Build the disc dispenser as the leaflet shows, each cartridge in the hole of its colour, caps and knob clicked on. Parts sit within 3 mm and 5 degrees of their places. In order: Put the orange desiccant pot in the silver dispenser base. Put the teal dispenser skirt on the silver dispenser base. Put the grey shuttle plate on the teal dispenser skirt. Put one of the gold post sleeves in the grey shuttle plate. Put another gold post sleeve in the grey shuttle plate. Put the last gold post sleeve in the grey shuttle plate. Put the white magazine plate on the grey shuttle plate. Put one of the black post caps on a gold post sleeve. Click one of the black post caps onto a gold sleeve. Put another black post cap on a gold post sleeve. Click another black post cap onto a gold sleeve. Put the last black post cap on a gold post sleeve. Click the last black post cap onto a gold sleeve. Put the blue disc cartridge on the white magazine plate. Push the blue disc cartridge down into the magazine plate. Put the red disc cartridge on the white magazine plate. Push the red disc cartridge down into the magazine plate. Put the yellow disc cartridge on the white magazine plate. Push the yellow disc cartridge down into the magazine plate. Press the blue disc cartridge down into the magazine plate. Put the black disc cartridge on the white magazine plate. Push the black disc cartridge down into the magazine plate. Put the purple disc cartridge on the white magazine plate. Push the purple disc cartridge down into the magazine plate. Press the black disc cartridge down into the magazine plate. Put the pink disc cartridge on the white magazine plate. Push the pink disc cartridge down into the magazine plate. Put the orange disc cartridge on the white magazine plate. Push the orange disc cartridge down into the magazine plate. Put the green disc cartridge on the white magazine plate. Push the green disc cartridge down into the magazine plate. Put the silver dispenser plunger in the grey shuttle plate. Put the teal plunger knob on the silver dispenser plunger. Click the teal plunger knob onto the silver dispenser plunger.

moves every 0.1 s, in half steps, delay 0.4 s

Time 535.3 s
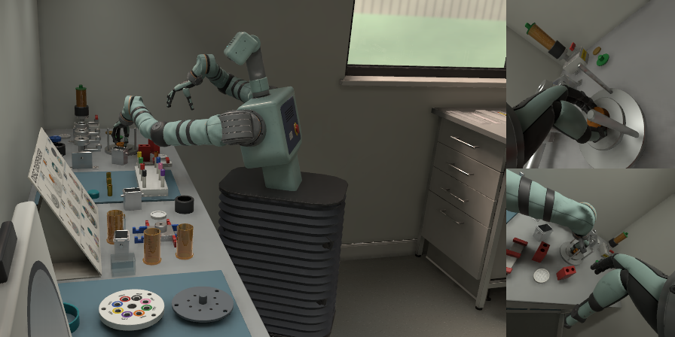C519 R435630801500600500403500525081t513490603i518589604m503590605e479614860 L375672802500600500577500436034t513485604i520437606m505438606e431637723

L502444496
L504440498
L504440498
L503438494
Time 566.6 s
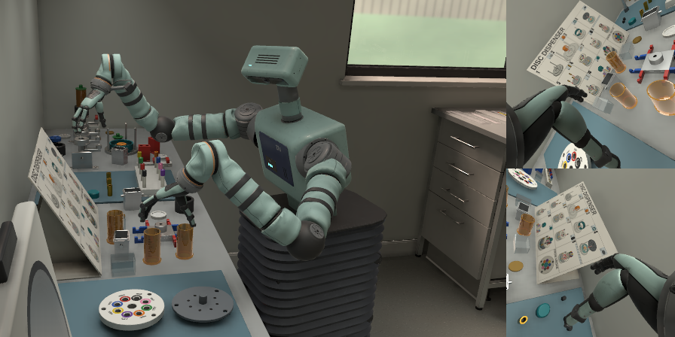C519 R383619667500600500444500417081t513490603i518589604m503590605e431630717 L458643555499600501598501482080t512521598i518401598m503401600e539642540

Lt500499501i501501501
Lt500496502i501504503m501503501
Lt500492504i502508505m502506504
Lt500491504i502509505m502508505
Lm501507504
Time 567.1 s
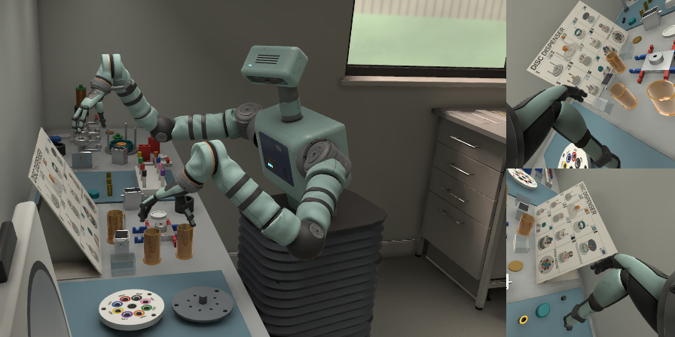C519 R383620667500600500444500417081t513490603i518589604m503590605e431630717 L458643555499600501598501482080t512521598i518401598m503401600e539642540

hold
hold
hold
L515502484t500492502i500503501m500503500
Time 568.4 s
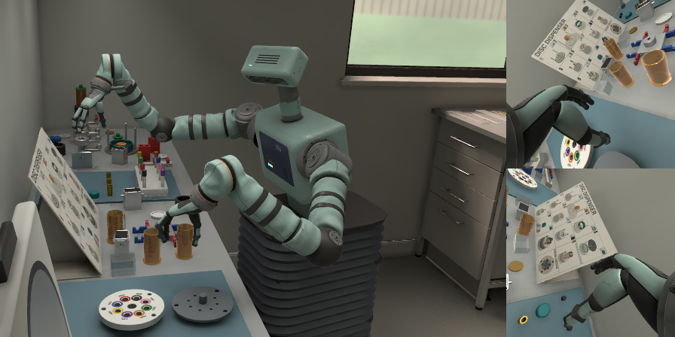C519 R383619667500600500444500417081t513490603i518589604m503590605e431630717 L469648539499600501598501479054t512493605i520426606m505425605e551646539

L522548468t501493498i500503499m500503499
L507540490t500499500i500502500m500501500
L501520501t500495499i500504499m500503499
L501502504t500502500i500499500m500501500
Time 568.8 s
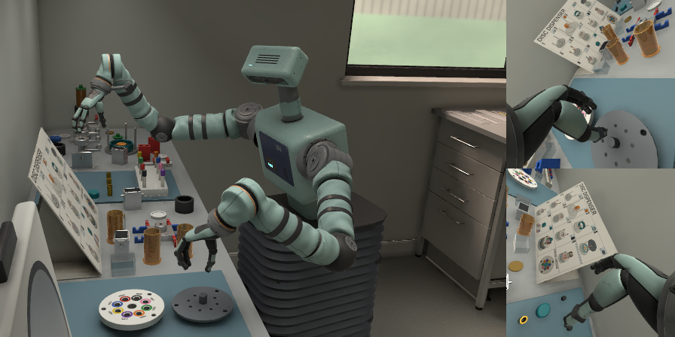C519 R383619667500600500444500417081t513490603i518589604m503590605e431630717 L480656522500600501597501476034t512484605i520438606m506436605e559649539

Li500499500
Lm500500501
L501498501
L503508503
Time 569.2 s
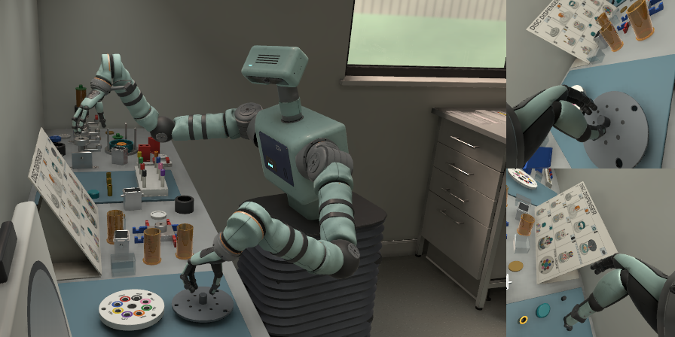C519 R383620667500600500444500417081t513490603i518589604m503590605e431630717 L483665517500600501597500476028t513481604i520441605m505439605e561654541

L504518504499500501500
L504522502e494522511
L501518501e490520510
L501510501
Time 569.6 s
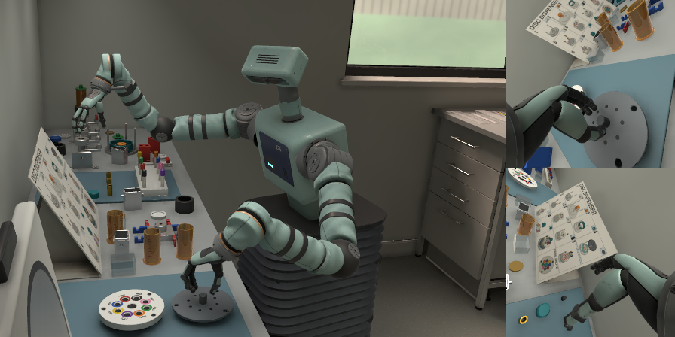C519 R383619667500600500444500417081t513490603i518589604m503590605e431630717 L483665517500600500597500476030t513482604i520440605m506439605e561654541

hold
hold
hold
Lt500496500i500504500m500506499
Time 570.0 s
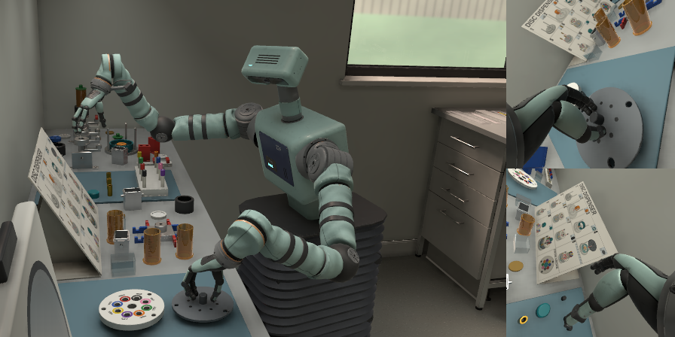C519 R383620667500600500444500417081t513490603i518589604m503590605e431630717 L483670518500600500597500476030t513482604i520440605m505439605e561658543

hold
L501496501i500505500m500505500
Lt500497500i500505500m500504500
Lt500497500i500505500m500504500
Li500505500m500505500
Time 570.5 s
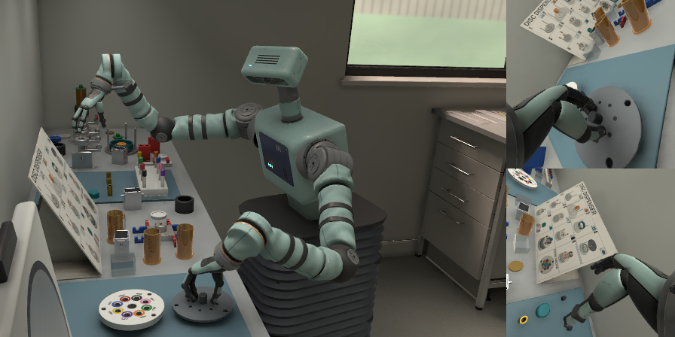C519 R383619667500600500444500417081t513490603i518589604m503590605e431630717 L483670518500600500597500476028t513482604i520440605m505441605e561658544

Lt500497500i500505500m500505500
Lt500497500i500504500m500504500
Lt499500500i500501500m500501500
Lt500495499i499502499m500502499
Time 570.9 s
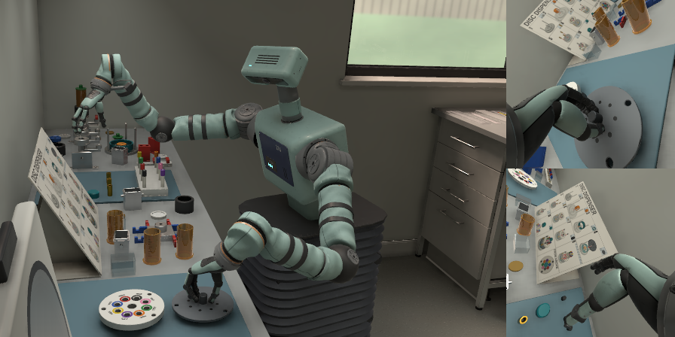C519 R383620667500600500444500417081t513490603i518589604m503590605e431630717 L483670517500600500597500476018t513477604i520447605m505447605e561658544

Lt501489497i499504498m499504498
Lt501486496i499506498m499505497
L500484503t501488496
L500460506t501488497i499507498m500506498
L489440518500494500500m500506498
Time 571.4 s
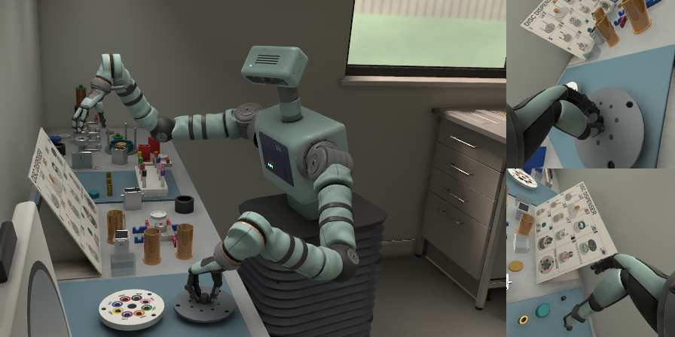C519 R383620667500600500444500417081t513490603i518589604m503590605e431630717 L483670517500600500597500476013t513476604i520450605m506451605e561658544

L473428539500486500500
L458432558500478500500e472470488
L448444570500474500500e463478493
L443458577500472500500e456480494
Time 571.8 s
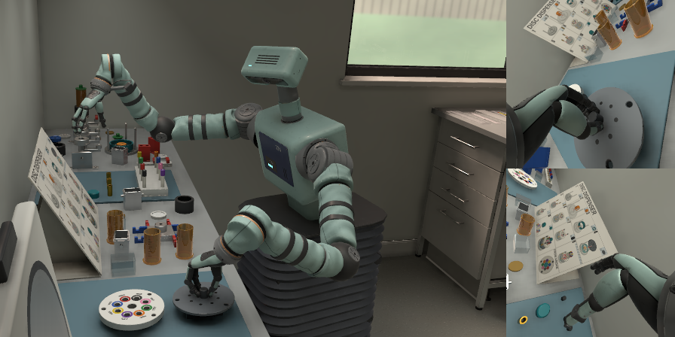C519 R383620667500600500444500417081t513490603i518589604m503590605e431630717 L483665518500600500597500476010t513474604i520450605m505451605e561656542

L442470581501470501500e451484497
L439478584501468501500e443484501
L438480583501468501500e433480505
L439480584500468503500e425480507
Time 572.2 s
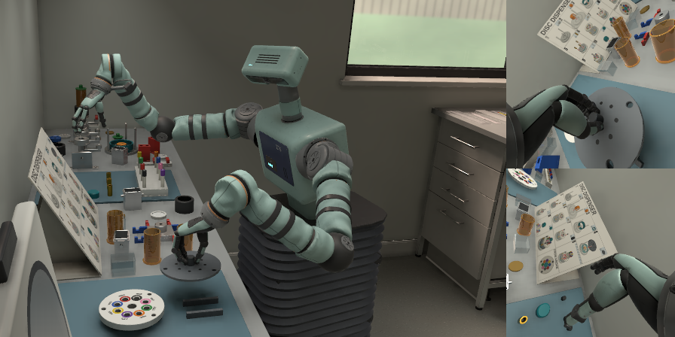C519 R383619667500600500444500417081t513490603i518589604m503590605e431630717 L473652531501600499600499494010t513474604i521451605m505452605e557649539

L439482584500468503500e417478514
L438484583501468501500e409474522
L439482581501470501500e405472530
L440482583500470500500e405470539
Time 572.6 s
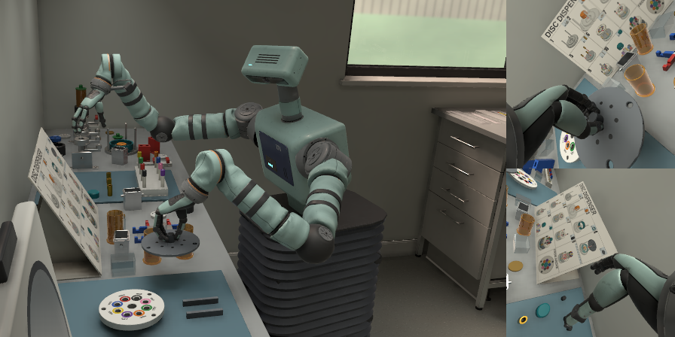C519 R383619667500600500444500417081t513490603i518589604m503590605e431630717 L459648549501600500598499518010t513474604i521451605m505452605e545644539

L440480583501468501500e405464547
L440480586500468503500e407462556
L442482584500468503500e411462566
L442484581501468501500
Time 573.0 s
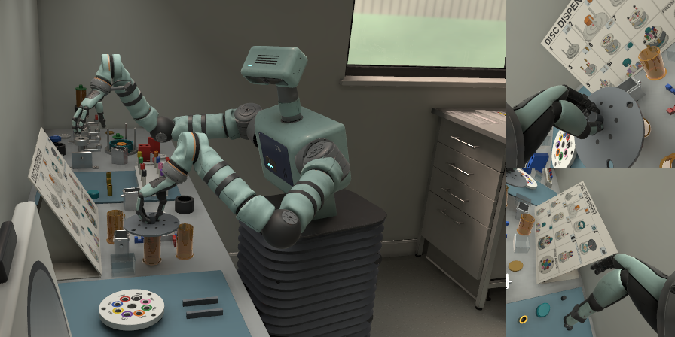C519 R383620667500600500444500417081t513490603i518589604m503590605e431630717 L445646567501600500591499541010t513474604i521451605m505452605e526637543

L443486580501470501500
L454494568501474501500
L467506547501482501500
L483512526501490501500
